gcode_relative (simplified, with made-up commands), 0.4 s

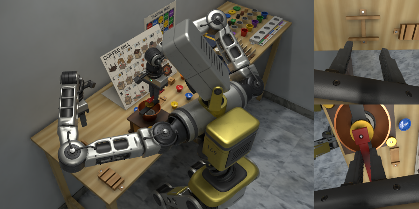R 331 48 207, 0 0 -100, 97 24 0, 13. L 380 380 223, 0 0 -100, -100 0 0, 48. Base. Camera -487 640 1140, 57 -43 -70, -60 -80 0

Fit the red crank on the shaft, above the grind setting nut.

T1 G91 G1 X-0.5 Y0.6 Z-13.3 A0.0 B0.0 C0.0 S0.4
